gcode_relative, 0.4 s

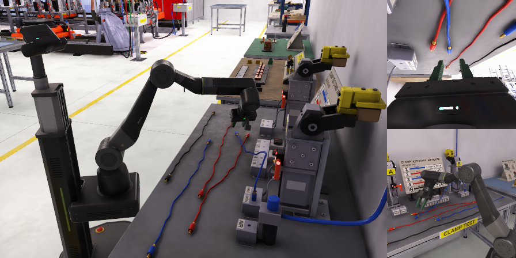R 659 55 927, 0 64 -77, -100 0 0, 40. Base. Camera 249 -1301 1548, 13 90 -42, 99 -14 -1

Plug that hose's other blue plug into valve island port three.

G91 G1 X7.0 Y27.1 Z-7.4 A3.9 B0.2 C-3.3 S39.6
